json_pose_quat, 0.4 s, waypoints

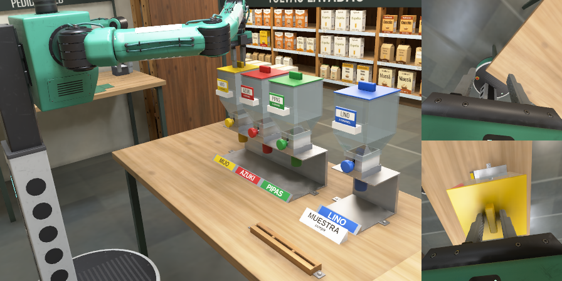R 691 -198 408, 0 -1 -100, 100 0 0, 30. L 424 360 360, 0 1 -100, 46 -89 0, 60. Base. Camera -245 -1495 710, 48 80 -36, 84 -54 -8
{"right": {"position": [0.691, -0.198, 0.408], "rotation": [0.005, 0.709, 0.705, -0.004], "gripper": 0.030}, "left": {"position": [0.424, 0.360, 0.360], "rotation": [0.003, -0.972, -0.234, -0.002], "gripper": 0.060}, "base": [0.000, 0.000, 0.000]}

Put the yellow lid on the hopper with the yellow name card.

{"right": {"position": [0.687, -0.203, 0.447], "rotation": [0.006, 0.709, 0.705, -0.003]}, "left": {"position": [0.424, 0.360, 0.361]}}
